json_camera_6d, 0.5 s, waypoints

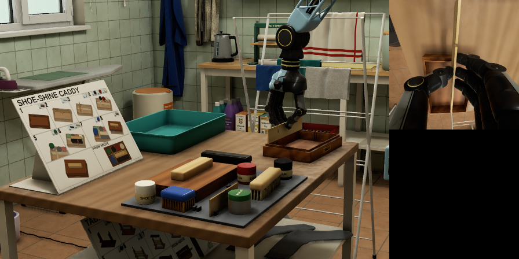R 297 -25 1988, -4 96 26, -82 -18 54, 0, tips 0 -12 175, 30 9 177, 0 9 177, -30 9 178. Base. Camera 1408, -2 -98 -22
{"arm": {"position": [0.297, -0.025, 1.988], "rotation": [-0.567, 0.194, -0.800, -0.822, -0.182, 0.539], "gripper": 0.000, "thumb": [0.000, -0.012, 0.175], "index": [0.030, 0.009, 0.177], "middle": [0.000, 0.009, 0.177], "ring": [-0.030, 0.009, 0.178]}, "base": [0.000, 0.000, 0.000]}

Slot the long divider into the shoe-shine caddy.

{"arm": {"position": [0.369, -0.030, 2.104], "rotation": [-0.583, 0.197, -0.788, -0.811, -0.189, 0.553], "gripper": 0.000, "thumb": [0.000, 0.016, 0.159], "index": [0.030, -0.005, 0.171], "middle": [0.000, -0.005, 0.171], "ring": [-0.030, -0.007, 0.170]}, "base": [0.000, 0.000, 0.000]}
